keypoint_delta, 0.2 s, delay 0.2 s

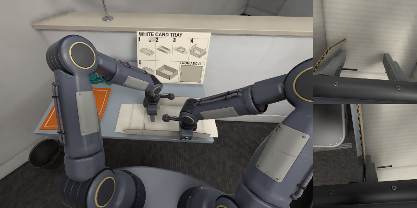R 123 651 295, 0 100 7, 5 -7 100, 2. L -17 669 418, 0 100 0, -5 0 -100, 70. Base. Camera 694, 0 81 59, 100 0 0

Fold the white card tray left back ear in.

R499501500500499504500499495 L505500513501501495501500504
